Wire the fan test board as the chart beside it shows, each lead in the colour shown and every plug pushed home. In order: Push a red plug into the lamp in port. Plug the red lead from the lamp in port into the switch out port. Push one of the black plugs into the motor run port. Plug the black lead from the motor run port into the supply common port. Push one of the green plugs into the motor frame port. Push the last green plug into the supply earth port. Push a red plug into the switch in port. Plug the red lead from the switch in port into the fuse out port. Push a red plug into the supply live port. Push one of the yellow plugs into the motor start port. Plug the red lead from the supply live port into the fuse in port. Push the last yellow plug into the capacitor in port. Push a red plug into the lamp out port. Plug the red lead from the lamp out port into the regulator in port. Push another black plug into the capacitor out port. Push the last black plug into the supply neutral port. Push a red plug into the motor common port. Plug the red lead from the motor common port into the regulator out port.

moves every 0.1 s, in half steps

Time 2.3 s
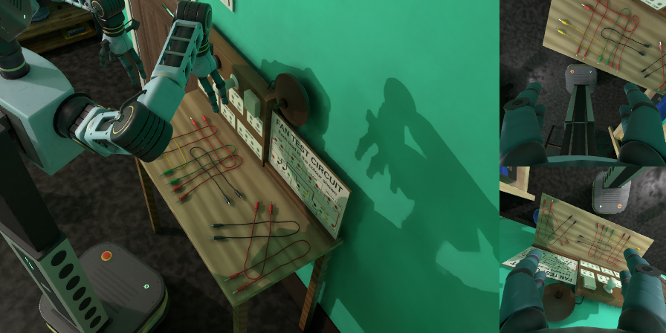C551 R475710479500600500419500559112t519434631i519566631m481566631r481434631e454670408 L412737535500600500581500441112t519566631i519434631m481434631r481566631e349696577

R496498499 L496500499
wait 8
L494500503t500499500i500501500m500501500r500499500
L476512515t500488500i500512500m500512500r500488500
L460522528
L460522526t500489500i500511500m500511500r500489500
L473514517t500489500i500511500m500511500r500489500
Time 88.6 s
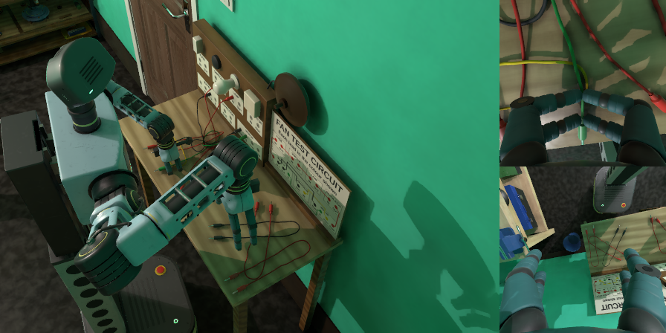C551 R500737403500600500463500593112t519434631i519566631m481566631r481434631e444697353 L440845529508600503536500407000t519507610i519492610m481491609r481509609e373778571

L509444527498546500500
L514442540500570502500
L517444550501588504500
L518446556501600504500
L517448560501604504500
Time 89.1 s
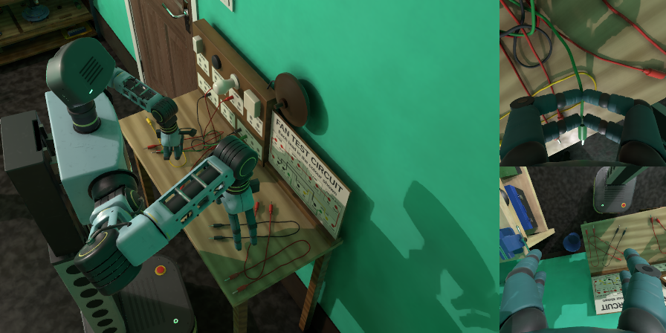C551 R500737403500600500463500593112t519434631i519566631m481566631r481434631e444697353 L443833537507600499489500401000t519507610i519492610m481491609r481509609e375768578

L516448562501608504500
L512450565501608504500
L510450567503610504500
L508452568503610504500
L507452570505610503500
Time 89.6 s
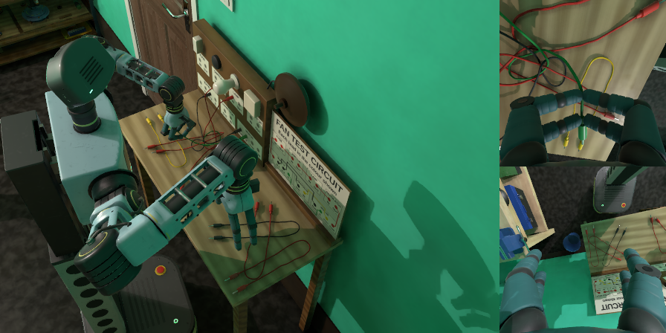C551 R499737403500600500463500593112t519434631i519566631m481566631r481434631e443697353 L446823550503600497424500435000t519506610i519492609m481491609r481508609e375757582

L505454570505608503500
L504456575504608501500
L504462577504610501500
L502480579506610499500
L503506581506610499500
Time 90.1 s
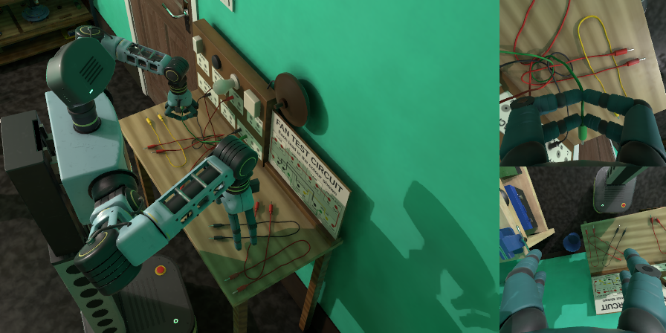C551 R499737403500600500463500593112t519434631i519566631m481566631r481434631e443697353 L447816565500600499400500506000t519506610i519493609m481491609r481508609e374749583

L504540585506610499500
L506566586506608499500
L510582586506600497500
L517582582506588497500
L525568571504570497500
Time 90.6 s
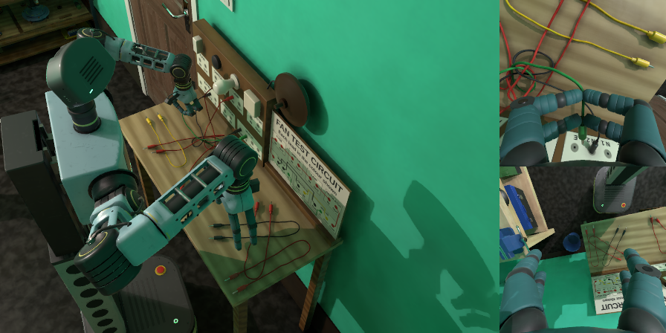C551 R499737403500600500463500593112t519434631i519566631m481566631r481434631e443698353 L450827582502600501429501570000t519506610i519493609m481491609r481508609e375753583

L531550559504550497500
L532530543
L530514531504514499500
L522504518
L514500510
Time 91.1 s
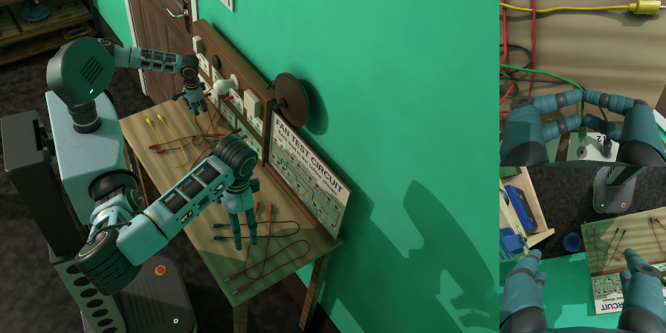C551 R500737403500600500463500593112t519434631i519566631m481566631r481434631e443698353 L456834591503600501446500584000t519506610i519493609m481491609r481508609e381761582

hold
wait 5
L500498498
hold
hold
L502500500500502498500
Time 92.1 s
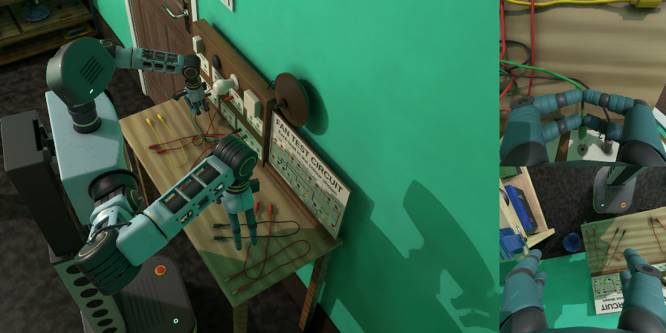C551 R499737403500600500463500593112t519434631i519566631m481566631r481434631e443697353 L457834592503600502446500584000t519506610i519493609m481491609r481508609e382761581

L505500503
L509500506500504498500
L514498510500504500500
L516498511
L516498511
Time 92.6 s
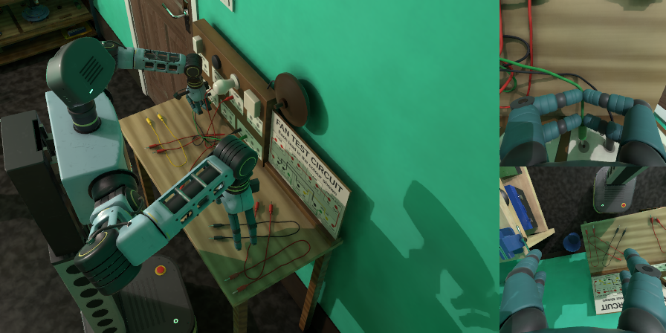C551 R499737403500600500463500593112t519434631i519566631m481566631r481434631e443697353 L460834593503600501448500586000t519506610i519493609m481491609r481508609e384763581

L517494513
L517492513
L517492513
L521492512
L519496513
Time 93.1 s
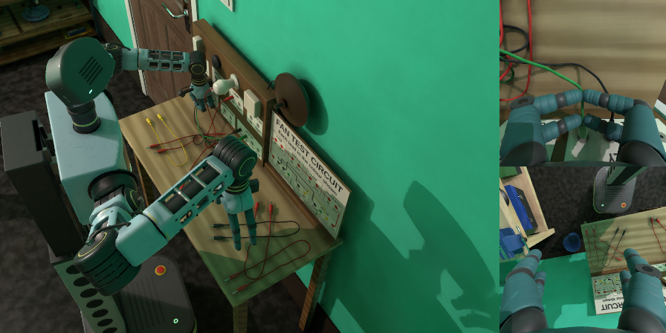C551 R499737403500600500463500593112t519434631i519566631m481566631r481434631e443697353 L463833596503600501448500586000t519506609i519493609m481491609r481508609e387765581

L516498511
hold
hold
hold
hold
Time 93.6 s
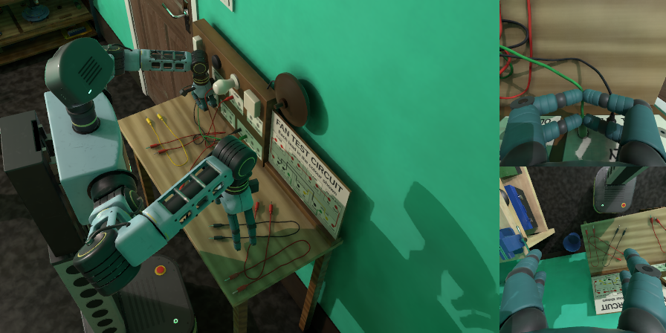C551 R499737402500600500463500593112t519434631i519566631m481566631r481434631e444697353 L464833596503600502448500586000t519506609i519493609m481492609r481508608e389765580

L505498503
L502498502t500500499i500501498m500500499r500500499
L500498500t500508499i500494499m500494500r500506500
L498500498t500513500i500488500m500489501r500511501
L491500494t500513500i500488500m500489501r500511501
L484498489t500508500r500509500
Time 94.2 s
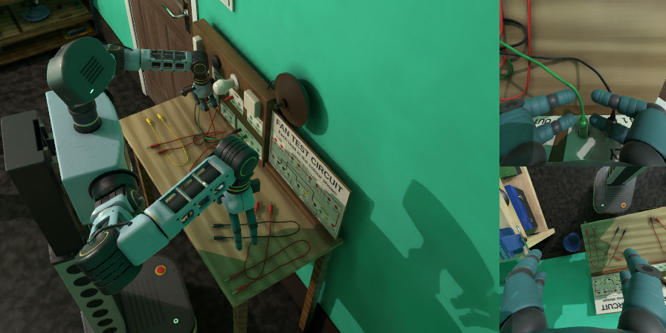C551 R500737403499600500463500593112t519434631i519566631m481566631r481434631e444697353 L464833596503600502448500586021t519519609i519482609m481482609r481518609e389765580

L477492484t500503500i500496500r500504500
L472486481m500499500
L469476475500504500500
L468464469500510500500
L470446457498526502500
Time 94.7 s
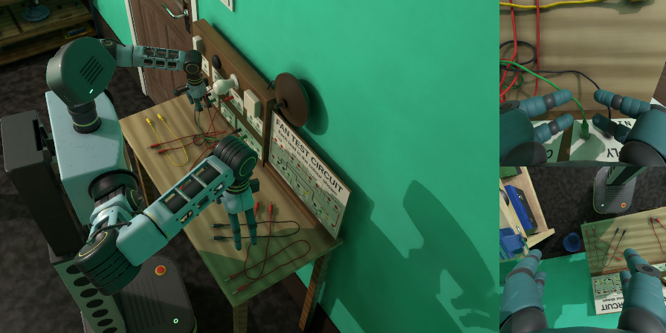C551 R499737403500600500463500593112t519434631i519566631m481566631r481434631e443698353 L459829592504600502451500587024t519520609i519480609m481480609r481520609e383761582

L471430444498540502500
L475416431496558503500
L479410420497572505500
L484420412499582504500
L485440407499590506500
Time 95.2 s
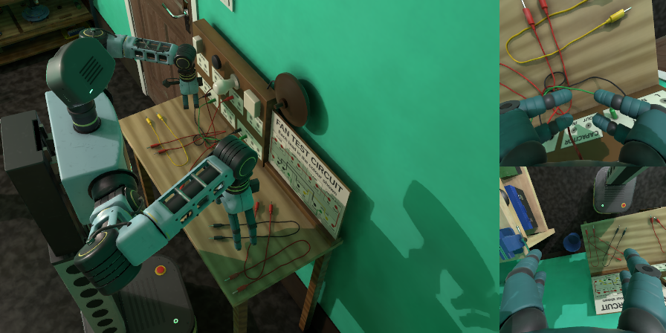C551 R499737403500600500463500593112t519434631i519566631m481566631r481434631e443697353 L454813577502600501493499600024t519520609i519480609m481480609r481520609e377752584

L488474401499598506500
L489504396499602506500
L492532390501606506500
L495548387501608506500e537552491
L497558385503610506500e546558487
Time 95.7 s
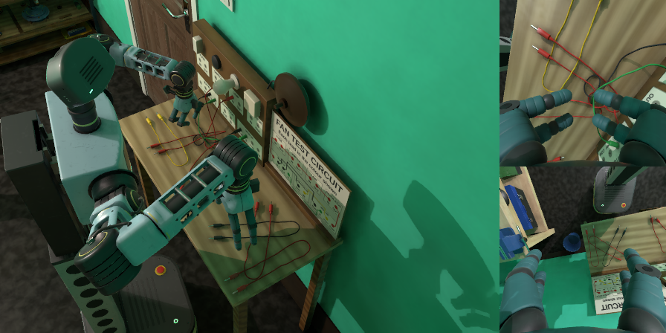C551 R499737403500600500463500593112t519434631i519566631m481566631r481434631e444697353 L452816556498600502561499580024t519520609i519480609m481480609r481520609e381757583

L499560382503610504500e550562483
L500562380505608503500
L502564378504608501500
L504564377504608501500
L504564377504606499500
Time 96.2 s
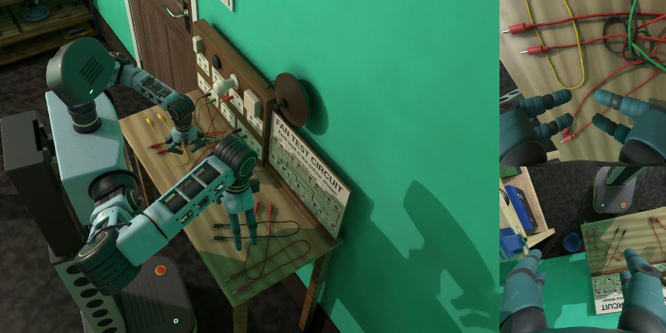C551 R500737403500600500463500593112t519434631i519566631m481566631r481434631e443697353 L452829532499600506599500515024t519520609i519480609m481480609r481520609e392771578

L503562386504594499500
L499556398504580499500
L497548419502558498500
L495538442502540498500
L495528464
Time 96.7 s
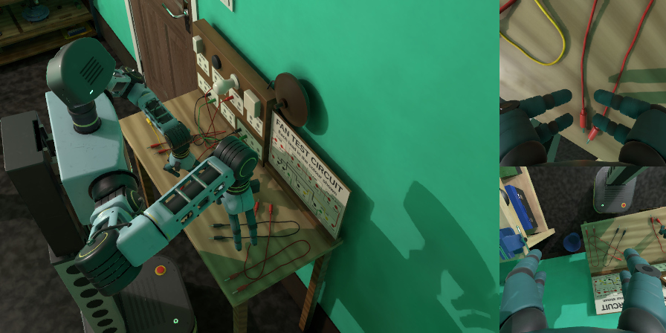C551 R500737402500600500463500593112t519434631i519566631m481566631r481434631e443697353 L452840515503600509595500469024t519520609i519480609m481480609r481520609e401781569

L496518480
hold
hold
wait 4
L496500503
hold
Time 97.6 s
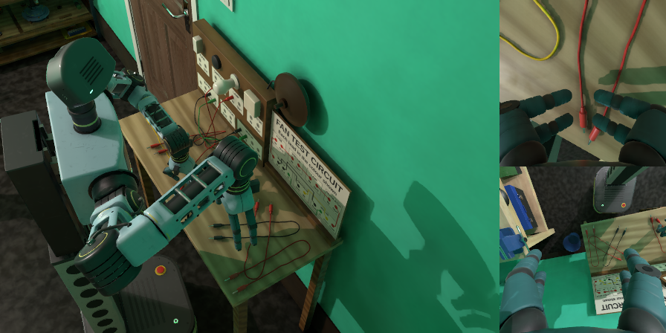C551 R500737402500600500463500593112t519434631i519566631m481566631r481434631e443698353 L452841513503600508594499467024t519520609i519480609m481480609r481520609e402782568

hold
hold
L498506500500496500500t500496500i500504500m500504500r500496500
L496516503500492500500t500498499i500503499m500503499r500497499
L496526503500490502500t500496500i500504500m500503500r500496500
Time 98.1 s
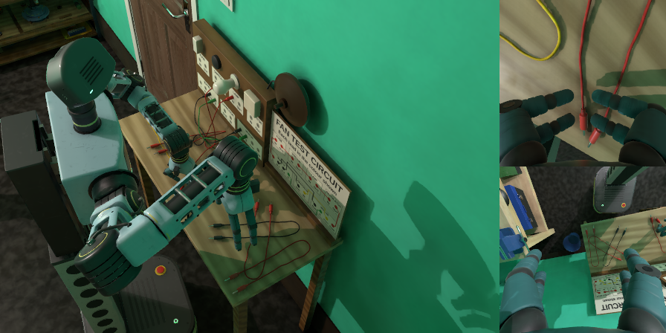C551 R500737402500600500463500593112t519434631i519566631m481566631r481434631e443698353 L452843513503600508595500469020t519518609i519482609m481482609r481518609e402782568

L496532503500492502500t500498499i500502499m500503499r500498499
L496528501500494500500t500500501i500500501m500501500r500500501
L498520500t500499500i500503499m500503499r500497499
L498512500i500501500m500500501r500499500
Lt500499500
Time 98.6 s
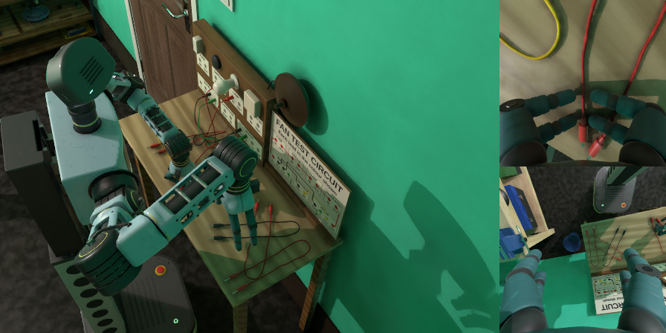C551 R499737402500600500463500593112t519434631i519566631m481566631r481434631e443697353 L452847514502600508596500472015t519516609i519485609m481485608r481515608e401784567

Lm500499501
Lr500501501
L498502500500500500500
Lm500498502r500501502
Lt500495500i500504500m500504501r500496501
hold
Lt500495500i500505501r500496501
Lt500495500i500505501m500504501r500496501
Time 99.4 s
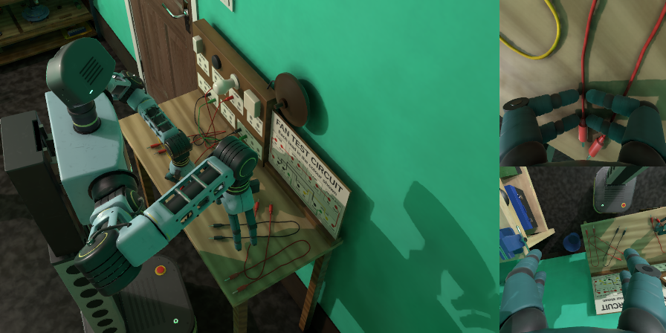C551 R500737402500600500463500593112t519434631i519566631m481566631r481434631e444697353 L452847513502600508596500472006t519511609i519489609m481489608r481511608e401784567

Lt500495500i500505500m500504501r500496501
Lt500495500i500505500m500504501r500496501
Lt500499499i500501499m500500501r500500501
Lt500498499i500503498m500503499r500497499
L498504502t500498498i500505497m500505497r500495497
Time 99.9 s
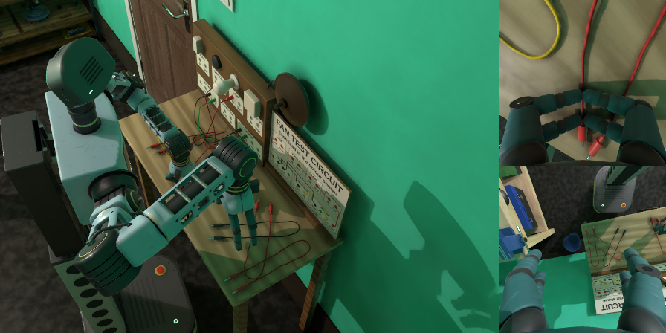C551 R500737402500600500463500593112t519434631i519566631m481566631r481434631e444697353 L452847513502600508596500472000t519506609i519493609m481491609r481509609e401783567

hold
Li500504498
Lt500498499
Lm500504498r500496498
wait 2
L498496502
L498488502
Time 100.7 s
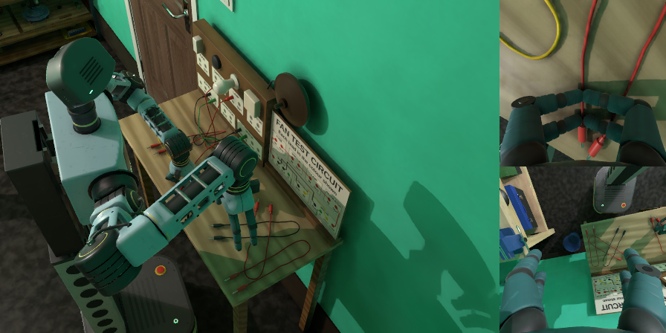C551 R500737402500600500463500593112t519434631i519566631m481566631r481434631e444697353 L452847514502600508596500472000t519506609i519494609m481491608r481509608e401783567

L497474507500494500500
L497460515500486500500
L494448534498470502500
L492440556496452503500
L489438583494428503500
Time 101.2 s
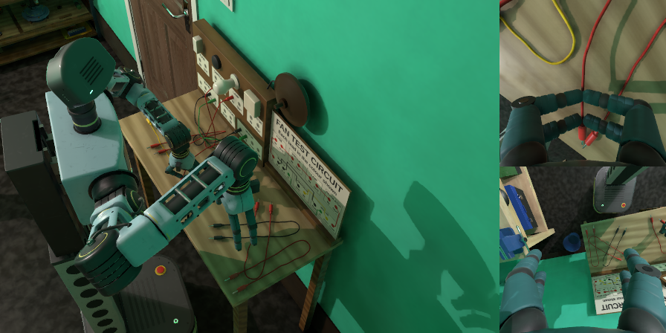C551 R500737402500600500463500593112t519434631i519566631m481566631r481434631e443698353 L451840518501600508599500486000t519506609i519494609m481491609r481508608e399780570

L486438602492410503500
L486438612492398503500
L487436616492392501500
L489436616492390501500
L491436614492388499500
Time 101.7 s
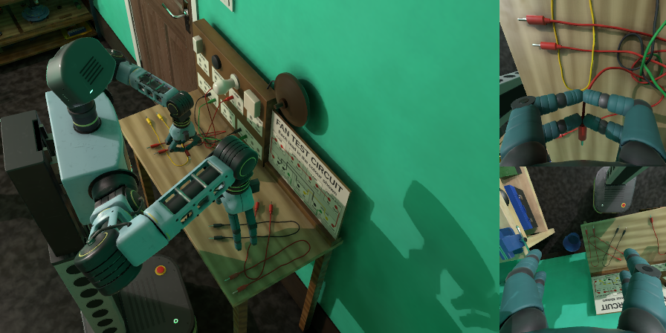C551 R500737403500600500463500593112t519434631i519566631m481566631r481434631e443698353 L449827540496600500586503552000t519506609i519494609m481491609r481508608e386767579

L492438611491388498500
L494438609493390497500
L496438609493390495500
L498440608495390495500
L501444606497390492500
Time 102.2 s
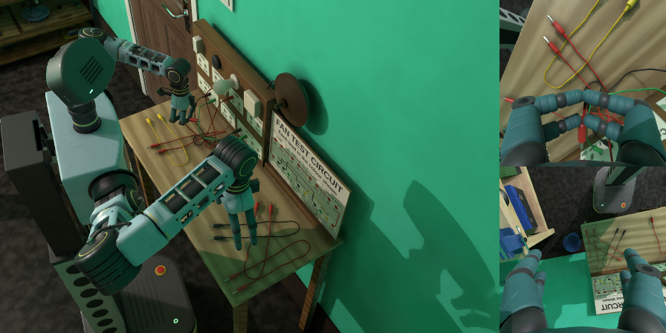C551 R499737403500600500463500593112t519434631i519566631m481566631r481434631e444698353 L449815562501600493525506597000t519506609i519494609m481491609r481508608e375750584

L505448605497392492500
L513456601499398492500
L518462596499408492500
L528472584501428494500
L534480571501448496500
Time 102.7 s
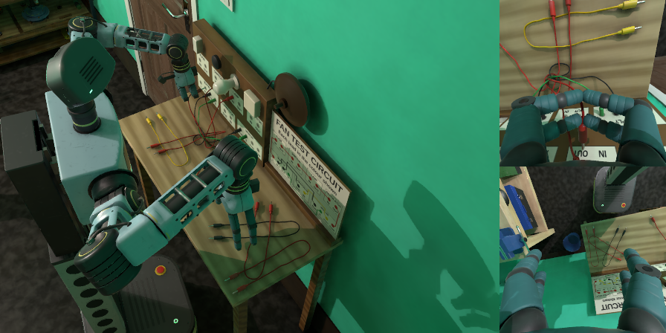C551 R499737403500600500463500593112t519434631i519566631m481566631r481434631e444697353 L453806582510599495458509590000t519506609i519494609m481491609r481508608e371742584

L536488550502470498500
L533494535
L524498518
hold
L505498503
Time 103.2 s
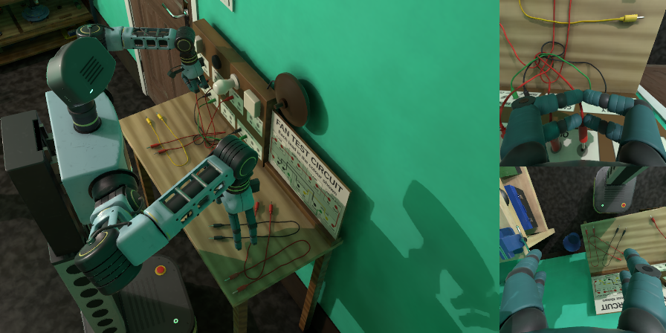C551 R500737403500600500463500593112t519434631i519566631m481566631r481434631e443698353 L459805589512599497447509584000t519506609i519494609m481491609r481508608e376749584

hold
hold
hold
hold
hold
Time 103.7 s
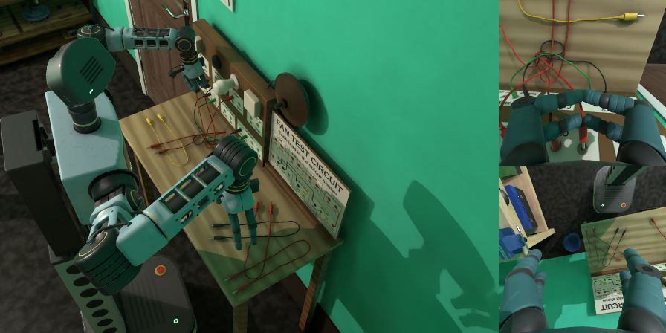C551 R499737403500600500463500593112t519434631i519566631m481566631r481434631e443698353 L459805589512599497447509584000t519506609i519494609m481491609r481508608e377749584

L500500500497502505500
L503498504494506509500
L507498507490508512500
L514498508490508512500
L516498509
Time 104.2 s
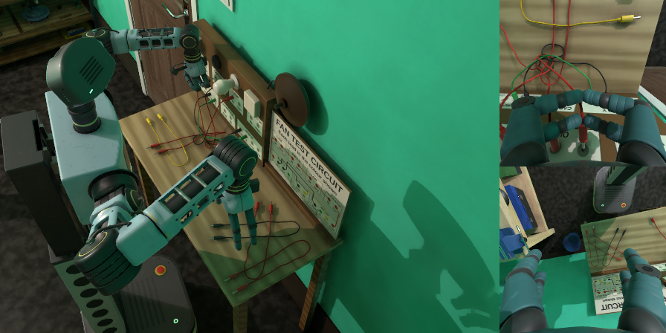C551 R499737403500600500463500593112t519434631i519566631m481566631r481434631e443698353 L460805590506600493449509586000t519506609i519494609m481491609r481508608e381753584

L516496509498504502500
L516494509505500493500
L516490511510500486500
L517492513512498486500
L519492515510498488500
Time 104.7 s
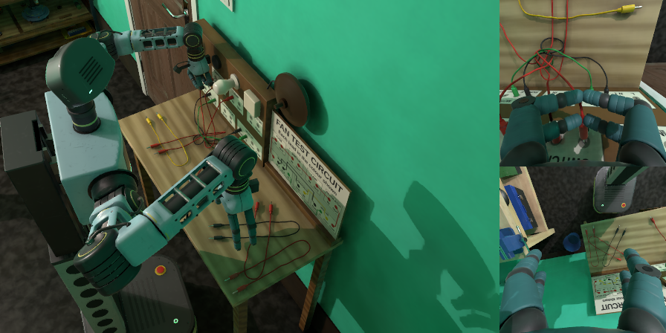C551 R499737402500600500463500593112t519434631i519566631m481566631r481434631e443698353 L464804592509599495450509586000t519506609i519494609m481492609r481508609e383755584

L521496514
L518498511
hold
hold
hold
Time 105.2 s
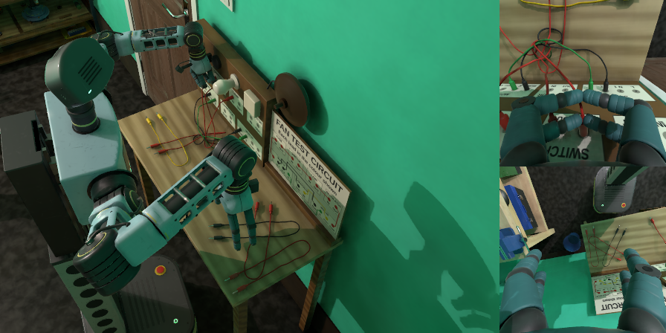C551 R499737403500600500463500593112t519434631i519566631m481566631r481434631e444697353 L466803594512599497450508586000t519506609i519494609m481492609r481508608e385755584

L505500503
hold
hold
Lt500499499i500502498m500503498r500498498
L504500501t500505500i500496500m500497500r500503500
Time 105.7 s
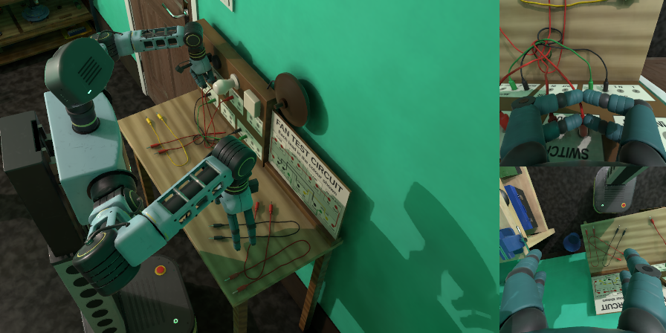C551 R499737402500600500463500593112t519434631i519566631m481566631r481434631e444697353 L466803594512599497450508586000t519506609i519494609m481492609r481508608e385755584

L500500500t500512500i500489500m500491500r500509500
L498500498t500513501i500487501m500488501r500511501
L490500492r500511501
L481498487t500504500i500494500r500506500
L475492484m500498500
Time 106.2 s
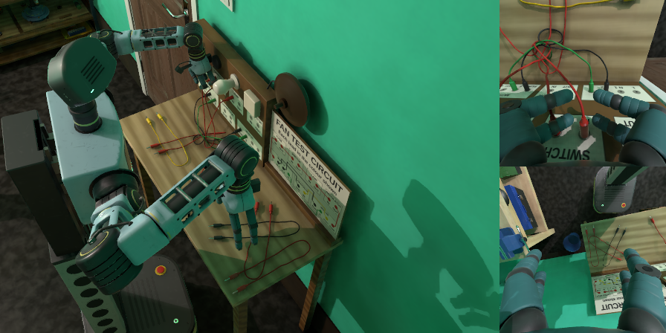C551 R500737403500600500463500593112t519434631i519566631m481566631r481434631e443697353 L465803593512599497450508586023t519520609i519481609m481480610r481520609e383754584

L470488481500502500500
L469482475500506500500
L468480467498514502500r500499500
L469486453498530502500
L470498436499548504500
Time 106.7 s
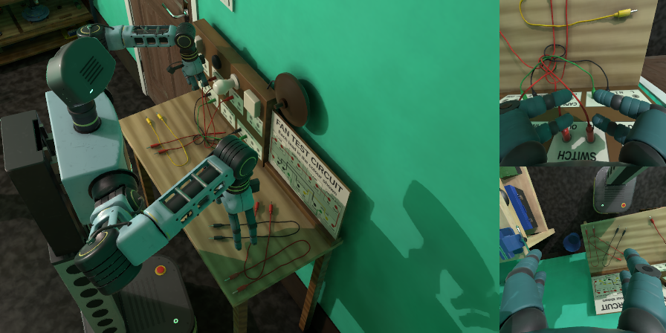C551 R500737403500600500463500593112t519434631i519566631m481566631r481434631e443697353 L459800587512599496459508591024t519520609i519480609m481480609r481520609e377749584

L476518415499570506500
L481536400501588508500
L488548390501600508500
L491554388503604508500
L495558385503608506500
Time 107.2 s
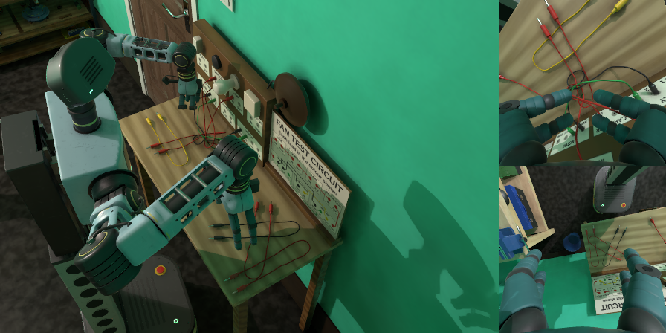C551 R500737403500600500463500593112t519434631i519566631m481566631r481434631e444697353 L456809567503600494520505598024t519520609i519480609m481480609r481520609e378752584

L497558385505608505500
L499558384505608505500
L502558382507608505500
L504560379507608503500
L506560377508608501500
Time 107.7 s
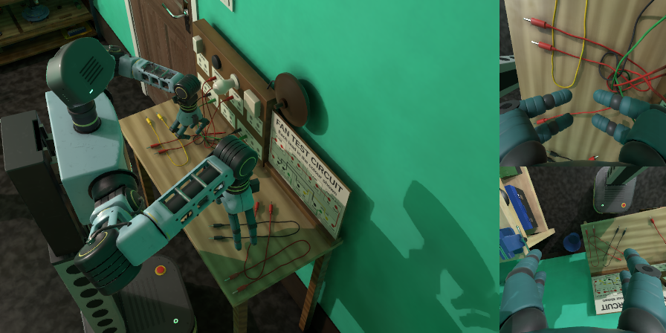C551 R500737403500600500463500593112t519434631i519566631m481566631r481434631e443697353 L455821544496600499582504557024t519520609i519480609m481480609r481520609e388766580

L508558377508608499500
L509556374508608499500
L509556370508608497500
L509556370507606495500
L506554379505596495500
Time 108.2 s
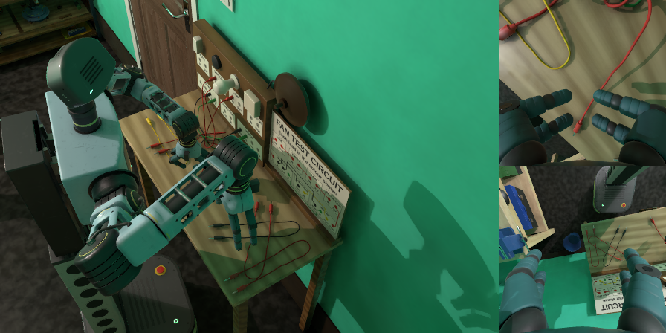C551 R500737403500600500463500593112t519434631i519566631m481566631r481434631e443697353 L457833518500600507599501486024t519520609i519480609m481480609r481520609e403779571

L505550393503582495500
L501542416503560495500
L497534442501540496500
L493524465
L492516481
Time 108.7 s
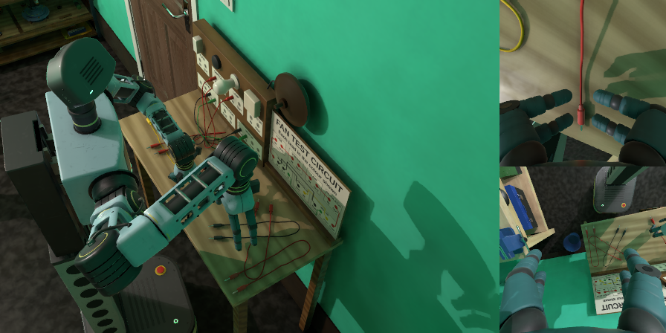C551 R500737402500600500463500593112t519434631i519566631m481566631r481434631e443697353 L457841504504600508588500452024t519520609i519480609m481480609r481520609e411784563

hold
L497504496
hold
L498500500
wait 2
L497508507500498500500t500499500i500501500m500502499r500499500
